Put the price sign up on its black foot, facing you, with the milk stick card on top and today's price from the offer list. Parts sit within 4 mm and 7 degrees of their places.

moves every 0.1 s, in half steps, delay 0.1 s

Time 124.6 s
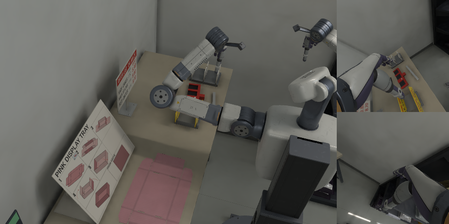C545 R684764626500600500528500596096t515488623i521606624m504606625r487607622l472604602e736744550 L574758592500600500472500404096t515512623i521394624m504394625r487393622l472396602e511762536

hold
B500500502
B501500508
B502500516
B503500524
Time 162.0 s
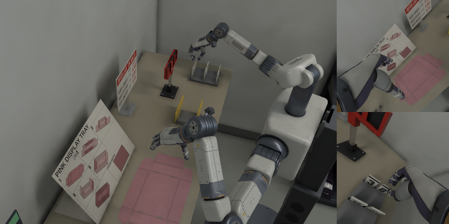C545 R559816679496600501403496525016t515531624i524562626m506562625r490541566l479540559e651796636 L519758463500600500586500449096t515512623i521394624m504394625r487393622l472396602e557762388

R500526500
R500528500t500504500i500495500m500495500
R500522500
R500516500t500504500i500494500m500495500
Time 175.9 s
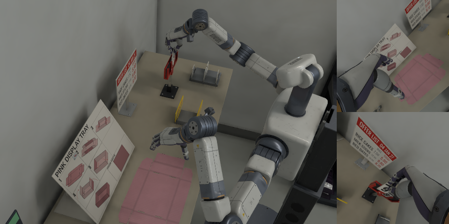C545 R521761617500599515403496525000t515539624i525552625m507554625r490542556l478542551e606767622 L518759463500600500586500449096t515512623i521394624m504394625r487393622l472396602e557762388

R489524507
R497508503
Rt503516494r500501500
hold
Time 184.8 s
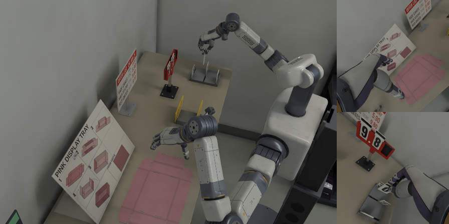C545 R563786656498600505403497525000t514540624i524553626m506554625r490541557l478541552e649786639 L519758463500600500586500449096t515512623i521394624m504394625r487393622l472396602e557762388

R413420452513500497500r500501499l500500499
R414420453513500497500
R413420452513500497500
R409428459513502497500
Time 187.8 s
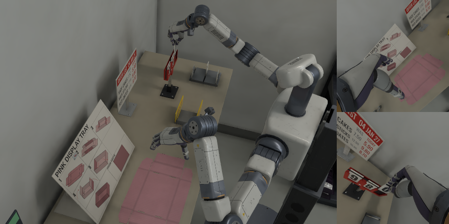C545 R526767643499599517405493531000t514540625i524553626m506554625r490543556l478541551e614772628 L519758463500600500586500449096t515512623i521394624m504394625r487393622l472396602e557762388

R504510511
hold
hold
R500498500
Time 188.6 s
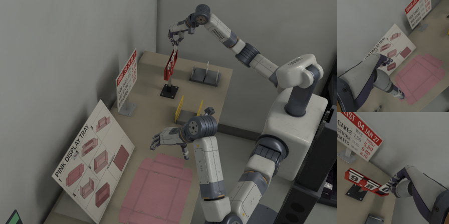C545 R526769644497599512405493531000t514540625i524553626m506554625r490543556l478542551e616773629 L519758463500600500586500449096t515512623i521394624m504394625r487393622l472396602e557762388

R503544515487502503500
R501544514487502503500
R501542514489502504500
R503540513490502502500t502513495i499493497m500494497
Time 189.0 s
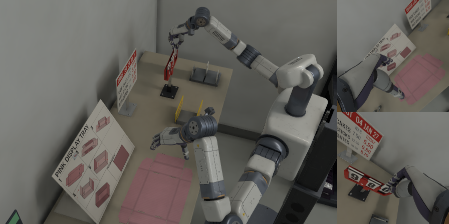C545 R526776646496600505406494533000t514540625i524553626m506554625r490543556l478542551e618776630 L519759463500600500586500449096t515512623i521394624m504394625r487393622l472396602e557762388

R504526508t501505499i500497499m500498499
R500512503t500499500i500501500m500501500
Rt500497500i499503500m500503500
Rt500495500i500505500m500505500
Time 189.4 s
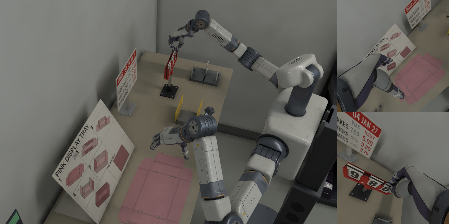C545 R527781648494600500406495534001t514538625i524553626m506555625r490543556l478542551e620780630 L519758463500600500586500449096t515512623i521394624m504394625r487393622l472396602e557762388

Rt500492499i499510499m500509500r500498504l501498502
Rt501495499i500507499m500505500r500499504l501498505
Ri500504500r500498507l501498505
Rt501500500l500500502
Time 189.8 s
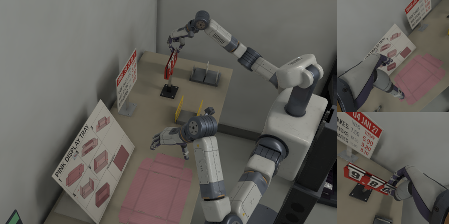C545 R527781647494600500406495534017t514531624i523562625m506563625r490541560l478539554e620780630 L519758463500600500586500449096t515512623i521394624m504394625r487393622l472396602e557762388

Rr500500503l500500502
R500488500r500500502
R501468498r500500502l501499503
R517456483r500500502l501500502
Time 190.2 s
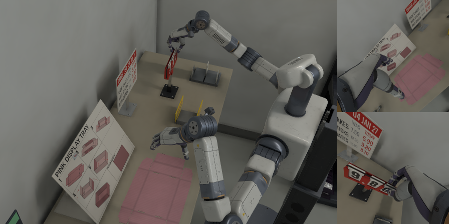C545 R527780647495600500406495534016t515531624i524563626m506563625r490540564l478539557e619779630 L519758463500600500586500449096t515512623i521394624m504394625r487393622l472396602e557762388

R541458456500498500500l501500502
R559478432
R558498413500496500500
R540522404
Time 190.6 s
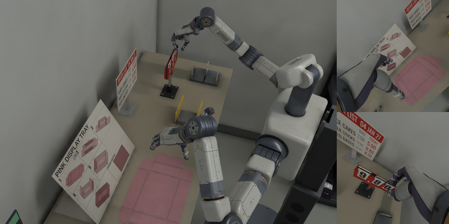C545 R534774638494600501406494533016t515531624i524563626m506563625r490540566l479539559e624781632 L519758463500600500586500449096t515512623i521394624m504394625r487393622l472396602e557762388

R515544399500496497500
R497558399500496497500
R489562400500494497500
R486562401
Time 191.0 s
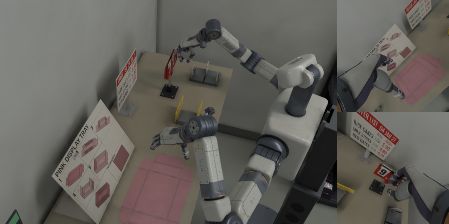C545 R537782619495600501405495531016t515531624i524563626m506563625r490540566l479539560e624789630 L519759463500600500586500449096t515512623i521394624m504394625r487393622l472396602e557762388

R486562403500496497500
R486562401500496497500
R486564401501494498500e476534473
R486564406500494500500e479534472
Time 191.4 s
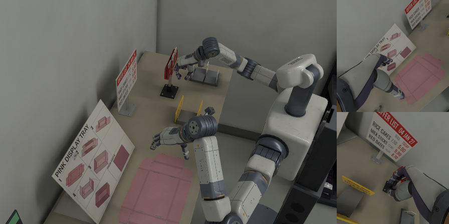C545 R535794600496600501404496528016t515531624i524563626m506563625r490540566l479539560e618796625 L519758463500600500586500449096t515512623i521394624m504394625r487393622l472396602e557762388

R487566417e482534472
R492566437498498499500
R495562462
R498550483
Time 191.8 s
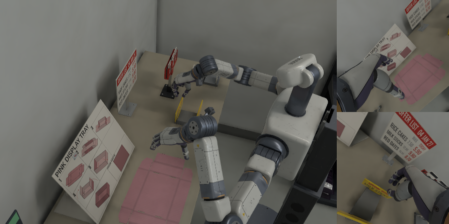C545 R533806585497600501403496525016t515531624i524563626m506563625r490540566l479539560e616802621 L519758463500600500586500449096t515512623i521394624m504394625r487393622l472396602e557762388

R499528494
hold
hold
hold
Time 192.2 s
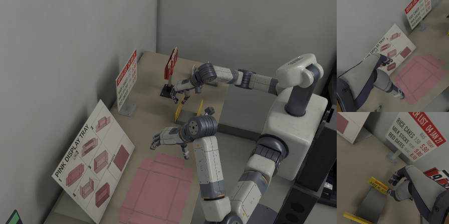C545 R533812584497600501403497525016t515531624i524563626m506563625r490540566l479539560e617804620 L519759463500600500586500449096t515512623i521394624m504394625r487393622l472396602e557762388

hold
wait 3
R500508500
R500518500
R500528500
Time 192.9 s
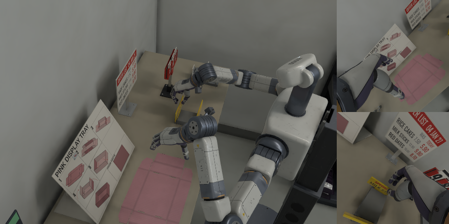C545 R533813584497600501403497525016t515531624i524563626m506563625r490540566l479539560e618805620 L519758463500600500586500449096t515512623i521394624m504394625r487393622l472396602e557762388

R500530500t500504500i500494500m500496500
R500524500
R500516500t500504500i500494499m500496500
Rt500504500i500494499m500496500
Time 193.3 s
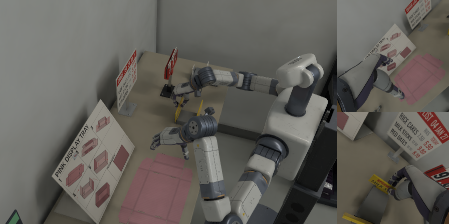C545 R533818584497600501403497525008t515535624i524557625m506559625r490540566l479539560e619807620 L519758463500600500586500449096t515512623i521394624m504394625r487393622l472396602e557762388

Rt500504500i500495500m501496500
Rt500504500i500496500m501496500
Rt500499500i500501500m500495500
Rt500501499i499500499m500498500
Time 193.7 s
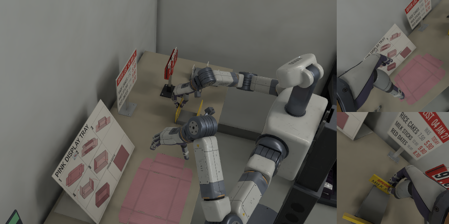C545 R533818584497600501403497525002t515537625i524554626m507554625r490540566l479539560e619807620 L519758463500600500586500449096t515512623i521394624m504394625r487393622l472396602e557762388

Rt500508498i499495499m499499499l500500499
Rt501515495i498492498m499497497r500500497l500500498
R500490500t502518493i498490496m499494496l501500497
R500472500t502517494r500500497
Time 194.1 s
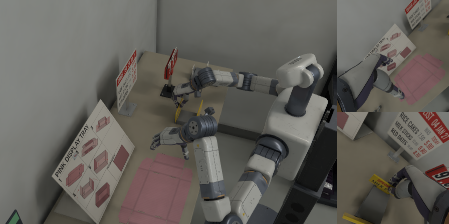C545 R533818584497600501403497525000t515539624i524553626m506553624r490540564l479539558e619807620 L519758463500600500586500449096t515512623i521394624m504394625r487393622l472396602e557762388

R500452500i498490496r500500497l501501497
R500440500i497490496
R500424500r500500497l500500498
R500404500m500493497r500501497l500500498
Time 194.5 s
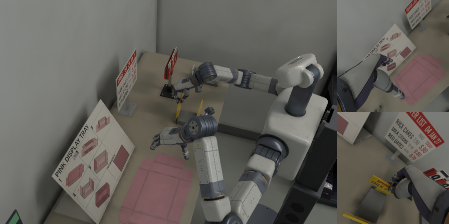C545 R533807584496600501403496525000t515539624i524553625m506554624r490540561l479540554e615802620 L519758463500600500586500449096t515512623i521394624m504394625r487393622l472396602e557762388

R499390504
R499384514503498500500r500501497l500501498e467424506
R499392533e490404525
R499400558504500498500e506410531
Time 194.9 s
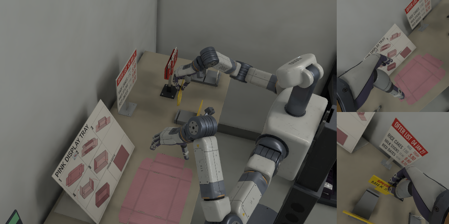C545 R532785586497600502403496524000t515539624i523553625m506554625r490541557l478540552e609788622 L519759463500600500586500449096t515512623i521394624m504394625r487393622l472396602e557762388

R498412581504500498500i498490496r500501499l500501499e514428527
R496426590506498499500
R495432597507498501500
R495434597506498499500
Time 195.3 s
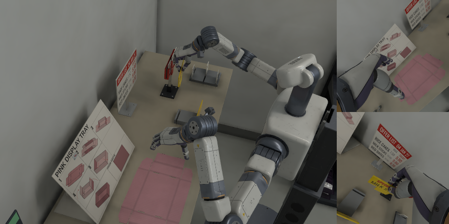C545 R532771601498600505403496524000t515539624i524553625m506554625r490542556l478541551e611778625 L519759463500600500586500449096t515512623i521394624m504394625r487393622l472396602e557762388

R497434598506500499500
R497434598506500499500
R485440594508500499500
R465448587
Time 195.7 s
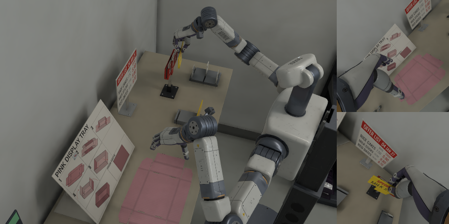C545 R531757622498600509403496523000t515539624i524552625m506554625r490542556l478541551e613766627 L519758463500600500586500449096t515512623i521394624m504394625r487393622l472396602e557762388

R448474566506498499500
R442504543
R454532519
R475542505
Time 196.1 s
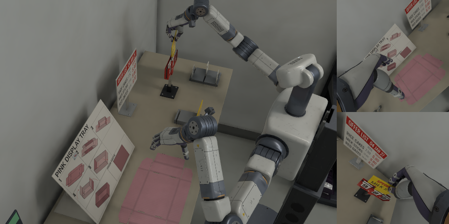C545 R521756632499599511403496522000t515539624i524552625m506554625r490542556l478541551e608760623 L519759463500600500586500449096t515512623i521394624m504394625r487393622l472396602e557762388

R493538502
R500522500
hold
hold
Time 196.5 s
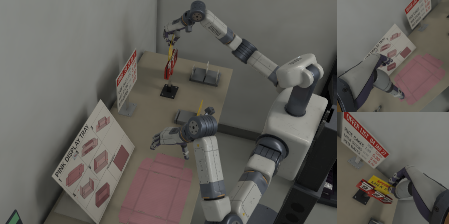C545 R520761632498599511403496522000t515539624i524552625m506554625r490542556l478541551e609764624 L519758463500600500586500449096t515512623i521394624m504394625r487393622l472396602e557762388

hold
hold
Rt502516494i497489496r499501499
hold
hold
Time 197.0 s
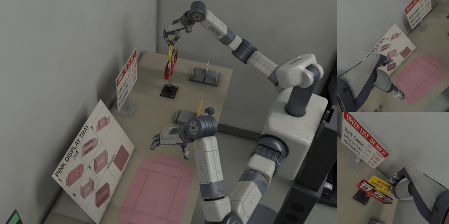C545 R520761632498599511403496522000t515539624i524552626m506554625r490543556l478541551e609764624 L519758463500600500586500449096t515512623i521394624m504394625r487393622l472396602e557762388

hold
R500500500500506500500
R500502500500510503500
R498502499500514503500
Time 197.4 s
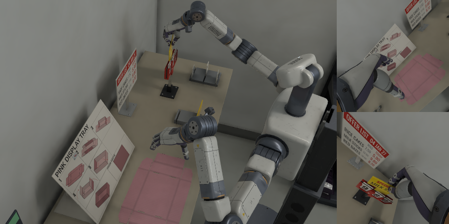C545 R520761632499599511403496523000t515539624i524552626m506554625r489543556l478541551e609764624 L519758463500600500586500449096t515512623i521394624m504394625r487393622l472396602e557762388

R498502499502514501500
R498504499
R500506500
R500510500
